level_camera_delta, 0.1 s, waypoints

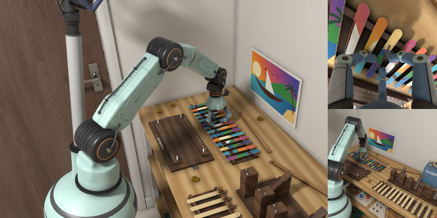R 160 896 1256, 0 100 0, 31 0 -95, 30, tips 0 -23 133, 20 11 133, -20 11 133. Base. Camera 1691, -5 54 84, 100 10 0

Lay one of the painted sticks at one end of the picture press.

R500504500500499501501i499500500m501500500 B500500500
